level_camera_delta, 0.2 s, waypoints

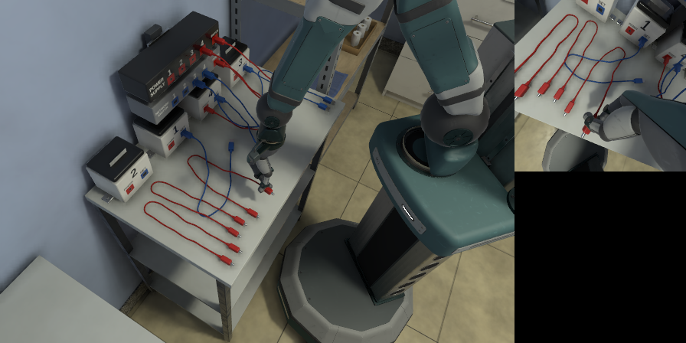R 73 772 489, 41 80 -43, -56 60 58, 0, tips 44 52 114, 21 47 120, 5 40 64. Base. Camera 841, 4 82 56, 100 -5 0

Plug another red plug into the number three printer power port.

R509465499500536500500t484500503i499498500m500500500 B500500500
